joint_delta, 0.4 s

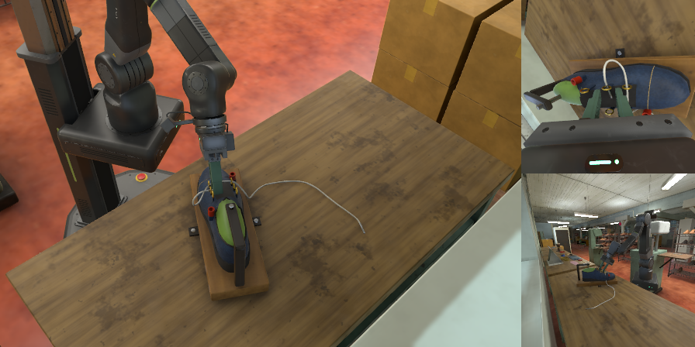R joints 29 22 102 -32 33 148, 442 -345 113, 24 -47 -85, -39 75 -53, 25. Torso joints 378. Camera 699 -1028 946, -16 66 -74, 96 27 3

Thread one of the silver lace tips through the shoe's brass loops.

R500501499501500499475
